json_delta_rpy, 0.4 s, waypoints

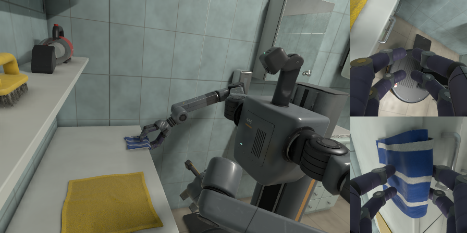R 471 -472 866, 77 0 -64, -64 1 -77, 43, tips 22 -31 176, 22 32 177, -22 32 176, -22 -32 176. L 396 91 958, -14 -63 -77, -87 -30 40, 8, tips 22 14 176, 22 -14 176, -22 -13 176, -22 13 176. Camera 690 588 1445, -32 -88 -35, -95 30 11

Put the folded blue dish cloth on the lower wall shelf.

{"right": {"position": {"x": -9.0, "y": 0.8, "z": 13.3}, "rotation": {"roll": -0.4, "pitch": -0.3, "yaw": 0.0}, "grip": 0.10, "thumb": {"thumb_x": 0.0, "thumb_y": 13.4, "thumb_z": -2.1}, "index": {"index_x": 0.0, "index_y": -16.4, "index_z": -3.9}, "middle": {"middle_x": 0.0, "middle_y": -16.1, "middle_z": -2.9}, "ring": {"ring_x": 0.0, "ring_y": 15.2, "ring_z": -3.0}}, "left": {"position": {"x": -0.2, "y": 0.2, "z": 0.1}, "grip": 0.06, "thumb": {"thumb_x": 0.0, "thumb_y": 0.5, "thumb_z": 0.4}, "index": {"index_x": 0.0, "index_y": 0.0, "index_z": 0.2}, "middle": {"middle_x": 0.0, "middle_y": -0.3, "middle_z": 0.1}, "ring": {"ring_x": 0.0, "ring_y": 0.3, "ring_z": 0.1}}}
